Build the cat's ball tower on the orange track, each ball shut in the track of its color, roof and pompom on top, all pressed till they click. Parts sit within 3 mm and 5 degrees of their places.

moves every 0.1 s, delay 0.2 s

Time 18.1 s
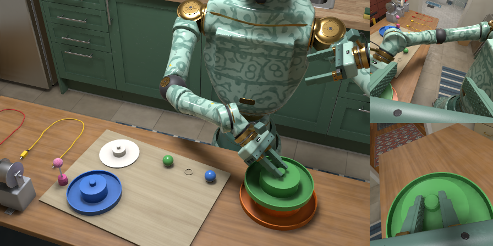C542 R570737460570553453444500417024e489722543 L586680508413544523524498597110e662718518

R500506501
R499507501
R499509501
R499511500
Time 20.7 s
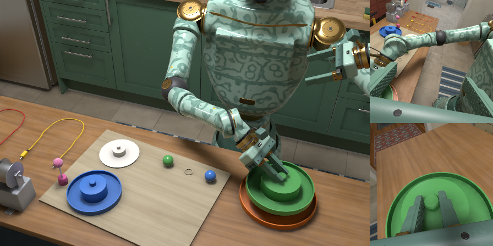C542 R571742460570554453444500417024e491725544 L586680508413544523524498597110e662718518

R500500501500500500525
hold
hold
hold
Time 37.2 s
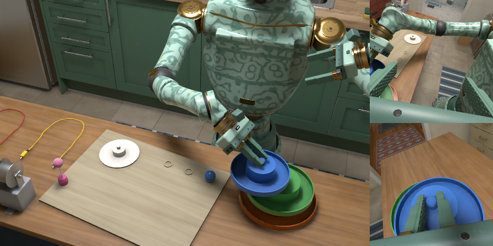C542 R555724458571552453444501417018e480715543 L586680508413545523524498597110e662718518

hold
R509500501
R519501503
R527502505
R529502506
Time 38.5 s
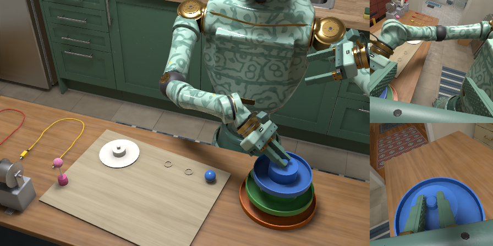C542 R570728460571552453444501417018e489718541 L586680508413544523524498597110e662718518

R499510501
R499512501
R499514500
R500518500
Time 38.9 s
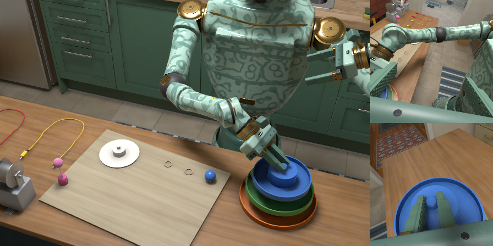C542 R570731460571551452444501417018e489720542 L586680508413544523524498597110e662718518

R499518500
R499518500
hold
R499517500
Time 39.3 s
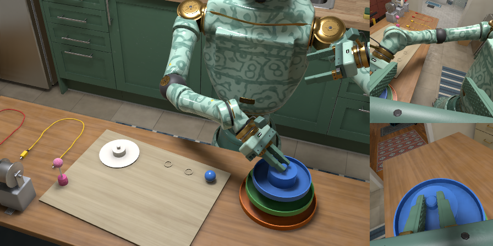C542 R571732460572549451444500417018e489722543 L586680508413545523524499597110e662718518

R500511500
R500504500
R499497500
R499491500
R499490500
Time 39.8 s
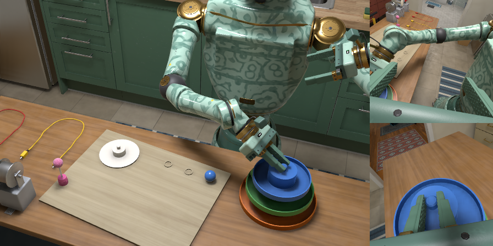C542 R571732460572551452444500417018e489720542 L586681508413544523524498597110e662718518

hold
hold
hold
hold
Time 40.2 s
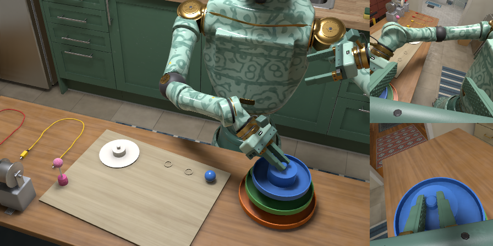C542 R570730460571553453444501417018e489718541 L586680508413544523525498597110e662718518

hold
hold
hold
hold
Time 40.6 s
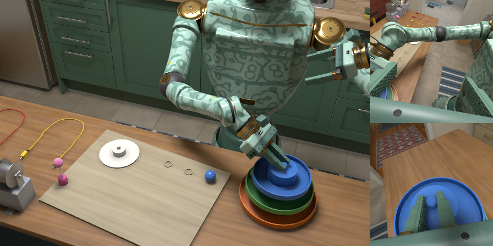C542 R570730460571553453444501417018e489718541 L586680508413544523524498597110e662718518

hold
hold
hold
hold
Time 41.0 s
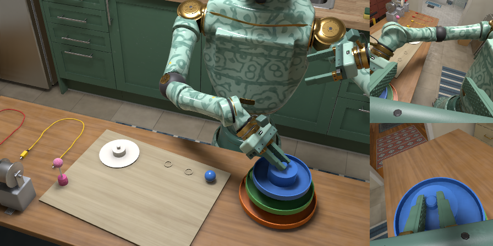C542 R570730460571552453444501417018e489718541 L586680508413544523524498597110e662718518

hold
hold
hold
hold
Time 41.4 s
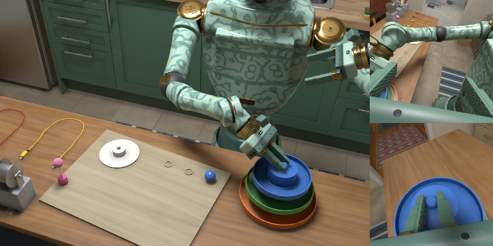C542 R570730460571552453444501417018e489718541 L586680508413544523524498597110e662718518

hold
hold
hold
hold
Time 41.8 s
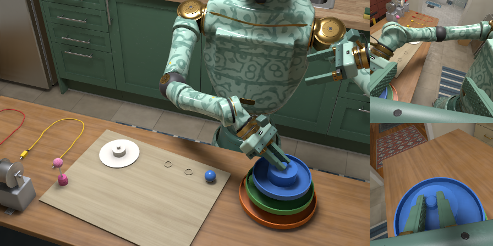C542 R570730460571553453444501417018e489718541 L586680508413544523524498597110e662718518

hold
hold
hold
hold
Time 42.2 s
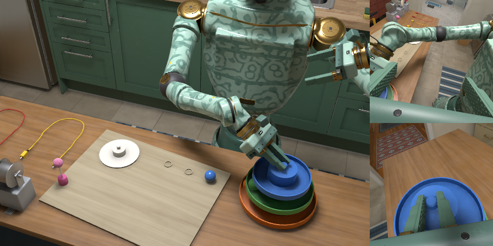C542 R570730460571553453444501417018e489718541 L586680508413544523524498597110e662718518

hold
hold
hold
hold
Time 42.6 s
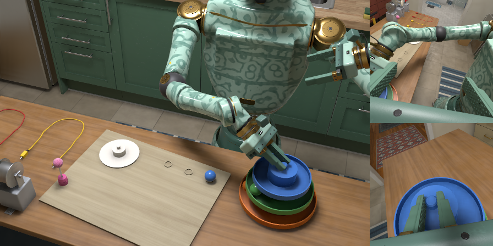C542 R570730460571553453444501417018e489718541 L586680508413544523524498597110e662718518

hold
hold
hold
hold
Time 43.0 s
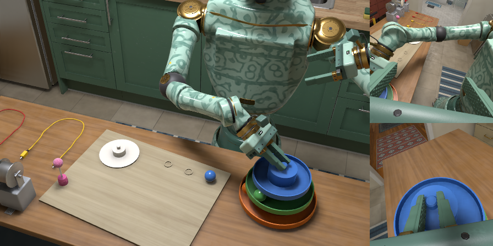C542 R570730460571553453444501417018e489718541 L586680508413544523524498597110e662718518

hold
hold
hold
hold
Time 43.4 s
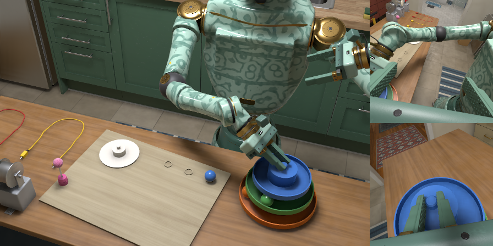C542 R570730460571553453444501417018e489718541 L586680508413544523524498597110e662718518

hold
R500500502
R500502501
R500503501
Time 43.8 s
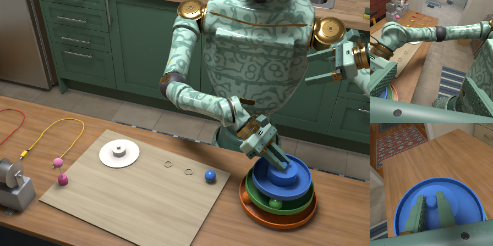C542 R570730460571552453444501417018e489718542 L586680508413544523524498597110e662718518

R500502502
R499499502
R500500501500500500527
hold
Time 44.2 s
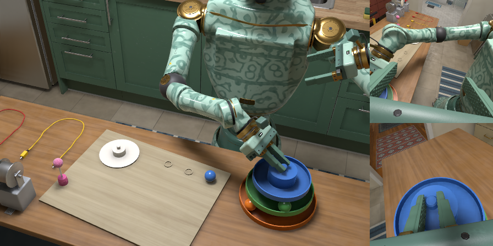C542 R570732460571552452444501417018e489720542 L586680508413544523524498597110e662718518

R500500501501500500500
hold
R499498501
R496489503
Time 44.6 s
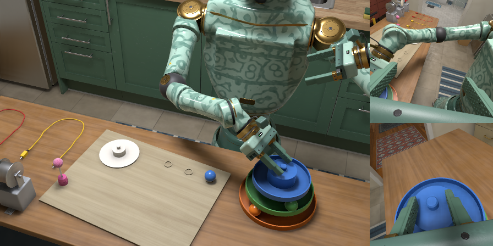C542 R570731460571552452444501417045e489719542 L586680508413544523524498597110e662718518

R491480506500500500510
R477485513500502500500
R462495518501504501500
R455508520501506502500e461513520
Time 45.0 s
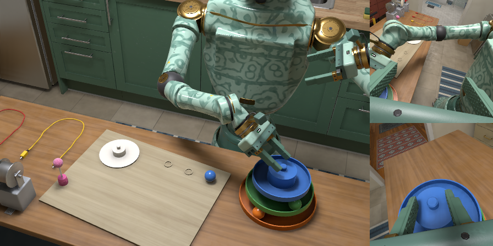C542 R567726462571552452443501418055e483718543 L586680508413544523524498597110e662718518

R454517519501508502500e463517525
R455522519502508502500e465516528
R456522519502507502500
R456524519502507502500
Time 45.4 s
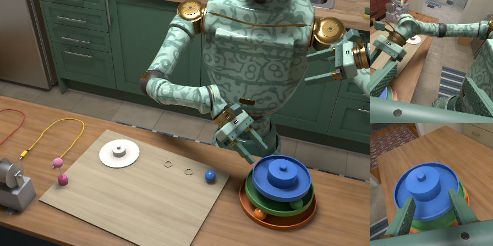C542 R548730470564554446435501424055e466724553 L586680508413544523524498597110e662718518

R455525518501507502500
R456524518501507501500
R459522518502507501500
R469517514501505502500
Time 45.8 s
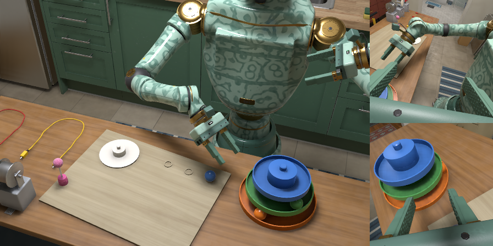C542 R528741478556557440427500432055e453729568 L586680508413544523524498597110e662718518

R479512509501503501500
R489506504
hold
hold
